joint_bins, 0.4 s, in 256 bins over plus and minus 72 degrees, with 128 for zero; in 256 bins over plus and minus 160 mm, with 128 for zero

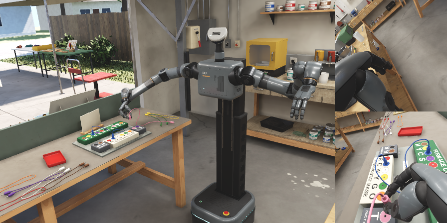R joints -15 78 -9 65 -34 58 151, 448 -535 128, 1 73 -69, 96 -18 -19, 0, tips 15 34 123, 24 57 125, 6 45 64, -14 43 56. L joints -30 64 65 106 86 -92 -12, 333 635 360, 0 0 -100, -100 0 0, 96, tips 17 13 122, 29 -106 123, 6 -107 125, -18 -107 121. Torso joints 758. Base. Camera 1761 1093 879, -69 -65 -33, -67 74 -6

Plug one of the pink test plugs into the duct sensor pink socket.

136 122 120 121 126 128 124 0 128 124 130 128 132 130 128 128 128 128 128 128 128 128 128 128 128 128 128 255 128 128 128 128 128 128 128 128 128 128 128 128 128 128 128 128
